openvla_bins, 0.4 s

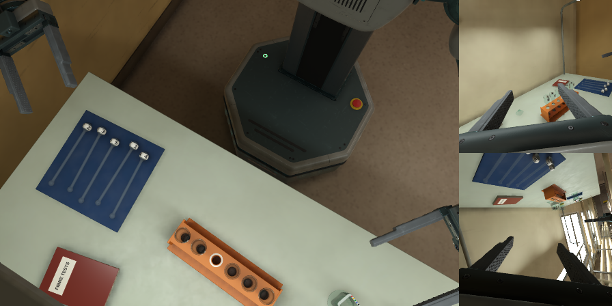R -344 -111 812, 39 91 -10, 87 -40 -29, 103. L 265 197 691, -92 38 3, -36 -89 26, 105. Camera 983, 0 -27 -96

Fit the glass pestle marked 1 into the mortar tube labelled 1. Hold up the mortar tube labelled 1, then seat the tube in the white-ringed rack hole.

151 146 158 164 121 166 163 80 134 142 124 174 165 173
